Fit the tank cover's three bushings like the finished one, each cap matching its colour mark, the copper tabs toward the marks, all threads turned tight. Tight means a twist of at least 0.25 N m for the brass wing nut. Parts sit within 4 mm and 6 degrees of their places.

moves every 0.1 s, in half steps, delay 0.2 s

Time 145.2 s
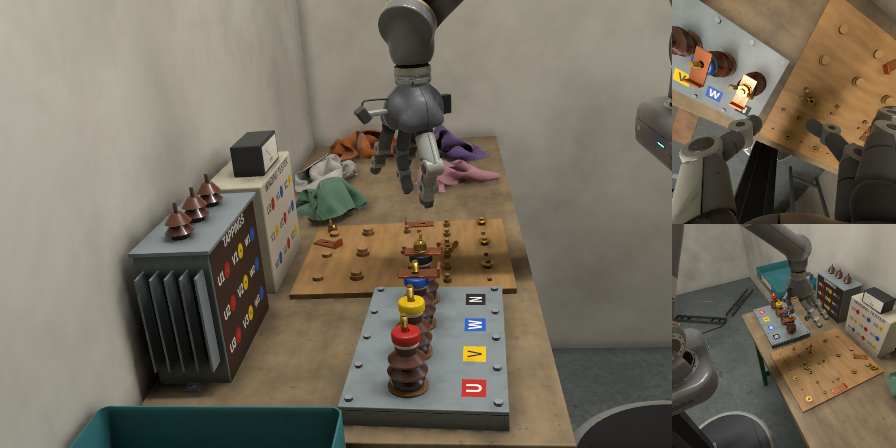C520 R525591536497600499483501598060t500458675i530621660m500541678r470624658e607467520

R508500588500564497500i500503497
R506500587500562500500
R508502588500562500500
R508504588501564499500i500503497
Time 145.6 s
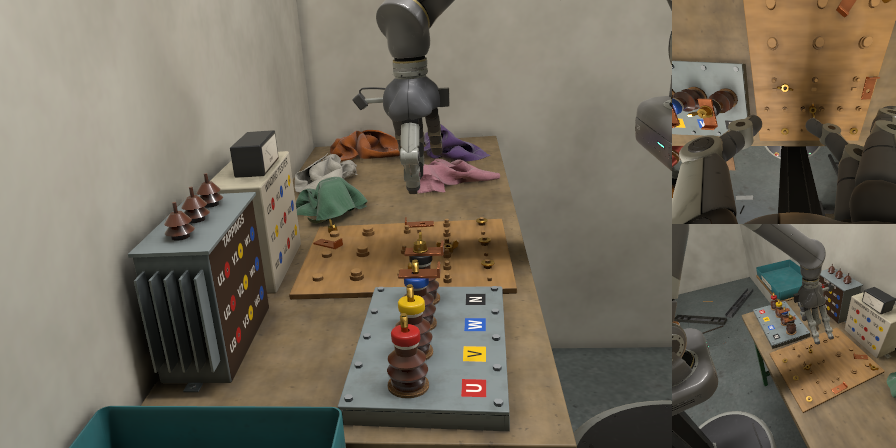C520 R527591555498600499532501595060t500458675i530621660m500541678r470624657e604468522

R508512588500564497500
R508522585499562499500
R508532588500562500500i500503497
R508542588501564499500
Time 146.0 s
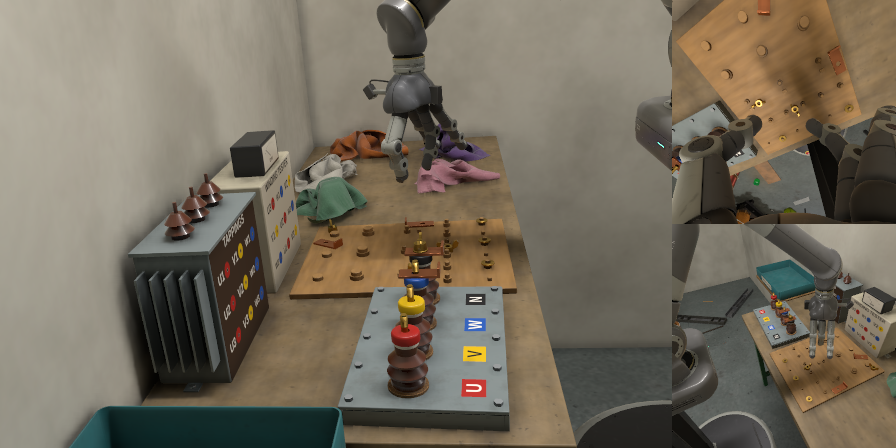C520 R528594575499600499574501567060t500458675i530620661m500541678r470624657e596473525

R506550587501564499500
R506556587503562500500i500503497
R508560580501556501500
R507560570500550500500i500503497
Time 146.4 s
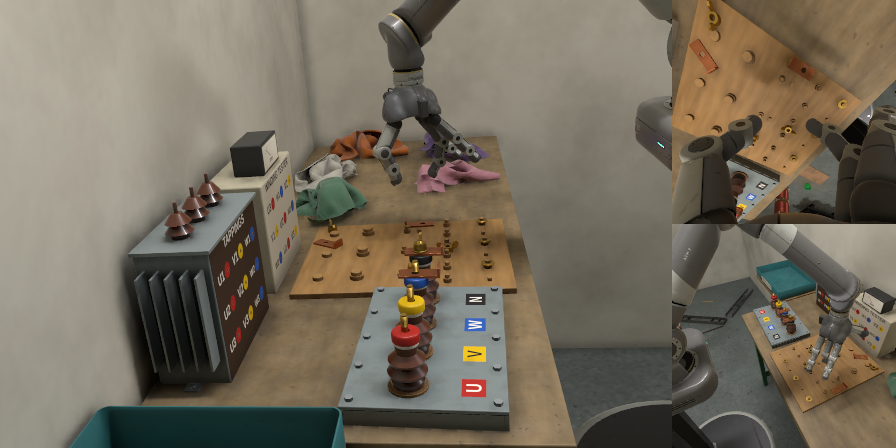C520 R530605595500600500597500524060t500458675i530619662m500541678r470624657e583484529

R505556555500540500500i500503497
R503548538501528501500
R503536521501516501500
R501526507501506501500i500506495e486524499
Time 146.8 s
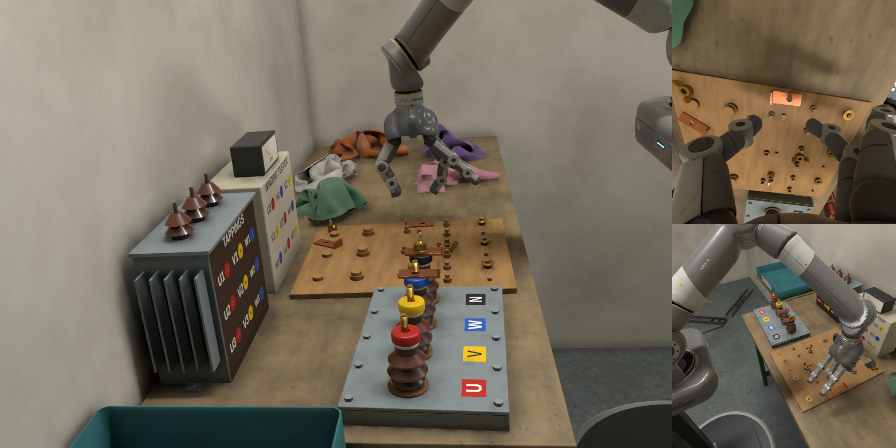C520 R531617607500600499600500492060t500458675i530616665m500541678r470624657e573496535

R500516503i500506495e492516494
R500508500e497506497
Ri500505496
Ri500505496
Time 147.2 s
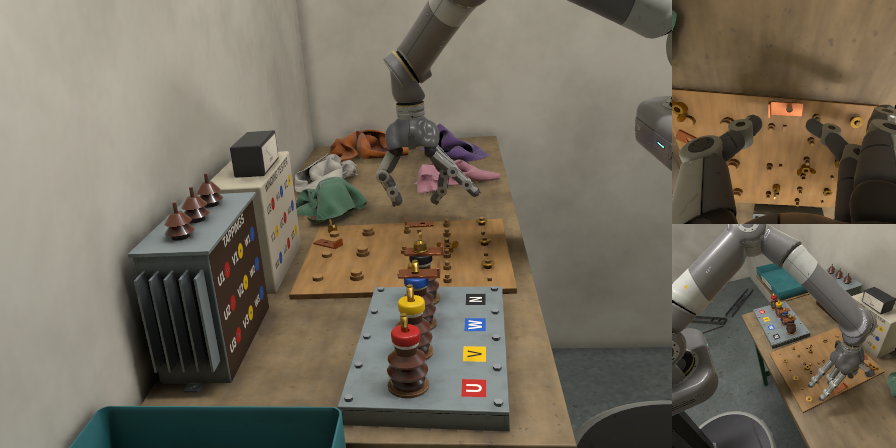C520 R531621609500600500599500489060t500458675i530618663m500541678r470624657e571499535

Ri500505496
Ri500504496
R500502500
R500510500i500503497
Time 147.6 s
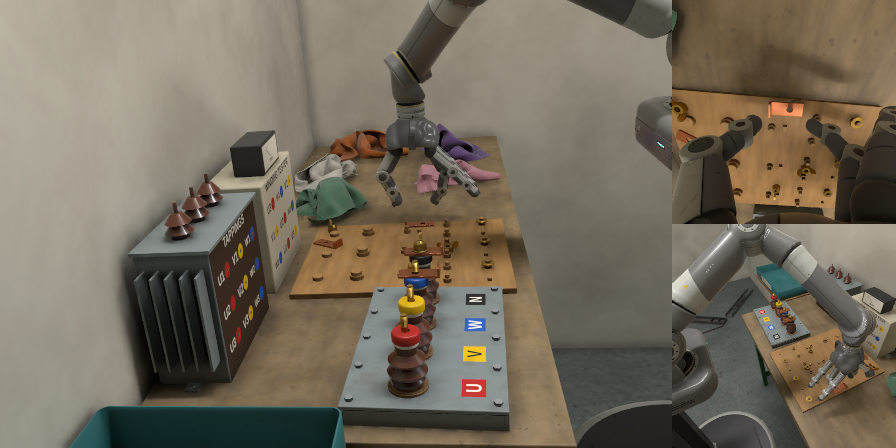C520 R531621609500600500599500489060t500458675i530622659m500541678r470624657e571499535

R500518500i500505496
R500528500
R500536500i500503497
R500534500
